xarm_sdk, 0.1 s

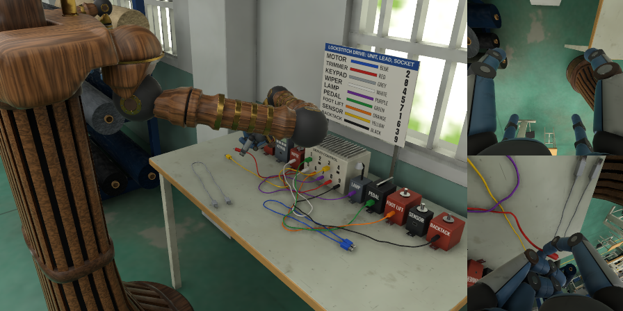R 587 -71 928, -25 42 -87, -44 75 49, 0, tips 0 33 125, 9 -1 163, -1 -29 69, -9 -1 163. L 400 650 1162, 0 0 -100, 67 -74 0, 195, tips 0 110 179, 110 0 179, 0 -110 179, -110 0 179. Base. Camera -351 -1149 1640, 57 69 -45, 77 -64 -2
right.set_servo_cartesian([586.6, -70.9, 928.4, 150.7, -0.2, -149.5])
right.set_gripper_position(0)
right.move_thumb(0.0, 32.9, 124.5)
right.move_index(9.1, -1.4, 163.3)
right.move_middle(-0.7, -28.8, 68.6)
right.move_ring(-9.1, -1.2, 163.3)
left.set_servo_cartesian([399.5, 650.0, 1161.7, 179.8, 0.1, 42.2])
left.set_gripper_position(850)
left.move_thumb(0.0, 109.7, 178.8)
left.move_index(109.8, 0.0, 178.8)
left.move_middle(0.0, -109.7, 178.9)
left.move_ring(-109.8, 0.0, 178.8)
base.move(0.0, 0.0, 0.0)

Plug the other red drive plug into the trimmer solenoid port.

right.set_servo_cartesian([596.2, -62.7, 928.6, 151.8, 0.0, -162.0])
right.move_thumb(0.0, 33.5, 123.0)
right.move_index(-4.4, -1.2, 152.3)
right.move_middle(0.6, -25.8, 59.1)
right.move_ring(3.7, -1.1, 153.1)
left.set_servo_cartesian([399.7, 650.1, 1161.5, 179.8, 0.1, 42.2])
base.move(0.1, 0.0, 0.0)
